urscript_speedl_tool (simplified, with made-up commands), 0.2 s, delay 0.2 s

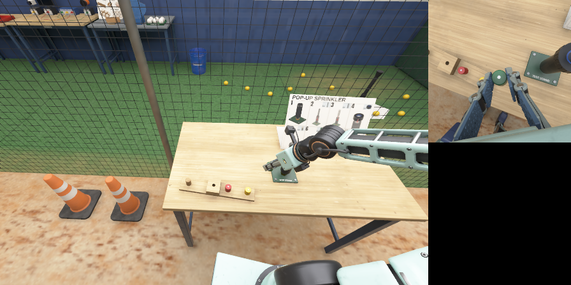R 226 587 418, -22 90 38, 87 0 50, 27. Base. Camera 779, 0 74 68, 100 0 0

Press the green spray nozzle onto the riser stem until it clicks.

speedl(in_tool([0.030, 0.184, -0.107, -0.24, -0.20, 0.56]), a=5)
rq_move(231)
set_base([0.000, 0.000, 0.00])
